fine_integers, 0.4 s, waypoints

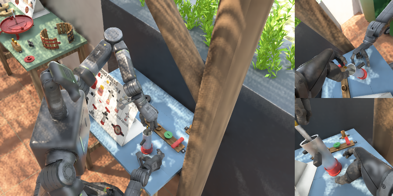R 361 88 39, -21 79 -58, 97 26 -1, 79, tips 15 0 125, 23 94 126, 6 94 126, -10 40 66, -22 40 59. L 346 142 208, 0 -1 -100, -77 63 0, 23, tips 15 -28 124, 24 -66 126, 6 -65 125, -10 -40 63, -21 -39 57. Base. Camera 298 -715 1352, 3 68 -74, 100 -3 2
36137,8831,3881,-13965,-18077,-7097,7900,1507,-26,12461,2323,9383,12581,649,9365,12550,-968,3984,6622,-2170,3953,5906,34576,14171,20814,13436,-28363,67,2253,1475,-2823,12421,2378,-6604,12554,614,-6548,12520,-993,-4011,6294,-2116,-3851,5703,0,0,0

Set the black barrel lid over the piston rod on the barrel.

36137,8831,3881,-13909,-18121,-7230,7876,1497,-100,12455,2323,9363,12584,648,9373,12533,-970,3976,6622,-2127,3951,5844,39737,20033,23814,13349,-28442,80,6266,1467,-566,12428,2380,-8764,12556,617,-8740,12523,-990,-4005,6596,-2085,-3857,5859,35,5,3
